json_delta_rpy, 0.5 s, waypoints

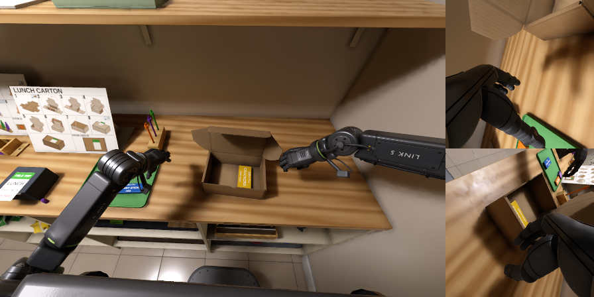R 468 -230 132, 27 -14 -95, -3 99 -15, 32, tips 12 17 104, 18 62 106, 4 62 106, -10 62 102, -23 64 92. L 453 259 119, 19 28 -94, -84 55 -1, 81, tips 13 9 104, 18 -88 105, 4 -88 105, -11 -88 102, -24 -86 87. Base. Head 3 50. Camera 130 4 632, 64 3 -77, 5 -100 0

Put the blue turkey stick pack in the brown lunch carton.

{"right": {"position": {"x": -0.1, "y": 0.3, "z": 0.2}, "thumb": {"thumb_x": 0.2, "thumb_y": 0.5, "thumb_z": 0.0}, "index": {"index_x": 0.1, "index_y": 0.5, "index_z": 0.1}, "ring": {"ring_x": 0.0, "ring_y": -0.7, "ring_z": 0.0}, "little": {"little_x": -0.1, "little_y": -0.4, "little_z": 0.0}}, "left": {"position": {"x": -38.8, "y": 134.2, "z": -15.9}, "rotation": {"roll": 0.4, "pitch": 0.3, "yaw": 23.2}, "thumb": {"thumb_x": -0.4, "thumb_y": -0.4, "thumb_z": -0.1}, "index": {"index_x": -0.8, "index_y": 0.8, "index_z": -0.1}, "middle": {"middle_x": 0.1, "middle_y": -0.1, "middle_z": 0.4}, "little": {"little_x": 0.0, "little_y": -0.1, "little_z": -0.1}}, "base": {"forward": 0.0, "left": 0.1, "turn_left": 0.0}}
